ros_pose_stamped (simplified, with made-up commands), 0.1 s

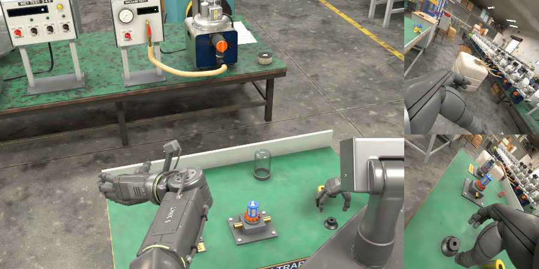R 321 -362 71, 0 1 -100, 75 66 1, 56, tips 12 5 104, 20 74 106, 6 73 105, -8 34 55, -18 33 50. L 505 209 446, 84 -42 -34, -42 -90 8, 81, tips 13 10 103, 18 -89 104, 3 -89 105, -11 -90 102, -24 -88 86. Base. Camera -161 595 1058, 61 -55 -57, -69 -72 -3
right_pose: {position: {x: 0.3207, y: -0.3618, z: 0.0707}, orientation: {x: 0.411, y: 0.912, z: 0.005, w: 0.000}}
right_gripper: {position: 0.0558}
right_thumb: {thumb_x: 0.0125, thumb_y: 0.0051, thumb_z: 0.1044}
right_index: {index_x: 0.0199, index_y: 0.0738, index_z: 0.1058}
right_middle: {middle_x: 0.0056, middle_y: 0.0733, middle_z: 0.1054}
right_ring: {ring_x: -0.0084, ring_y: 0.0336, ring_z: 0.0552}
right_little: {little_x: -0.0180, little_y: 0.0325, little_z: 0.0498}
left_pose: {position: {x: 0.5048, y: 0.2093, z: 0.4459}, orientation: {x: 0.805, y: -0.157, z: 0.551, w: 0.155}}
left_gripper: {position: 0.0806}
left_thumb: {thumb_x: 0.0127, thumb_y: 0.0103, thumb_z: 0.1033}
left_index: {index_x: 0.0178, index_y: -0.0890, index_z: 0.1043}
left_middle: {middle_x: 0.0033, middle_y: -0.0895, middle_z: 0.1053}
left_ring: {ring_x: -0.0106, ring_y: -0.0901, ring_z: 0.1021}
left_little: {little_x: -0.0236, little_y: -0.0879, little_z: 0.0857}
base: {forward: 0.0000, left: 0.0000, turn_left: 0.000}

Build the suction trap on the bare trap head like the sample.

right_pose: {position: {x: 0.3197, y: -0.3627, z: 0.0691}, orientation: {x: 0.411, y: 0.912, z: 0.002, w: -0.001}}
right_gripper: {position: 0.0560}
right_thumb: {thumb_x: 0.0125, thumb_y: 0.0053, thumb_z: 0.1044}
right_index: {index_x: 0.0199, index_y: 0.0740, index_z: 0.1058}
right_ring: {ring_x: -0.0084, ring_y: 0.0340, ring_z: 0.0550}
right_little: {little_x: -0.0176, little_y: 0.0325, little_z: 0.0498}
left_pose: {position: {x: 0.5051, y: 0.2095, z: 0.4458}, orientation: {x: 0.804, y: -0.156, z: 0.552, w: 0.155}}
base: {forward: 0.0000, left: -0.0001, turn_left: 0.000}
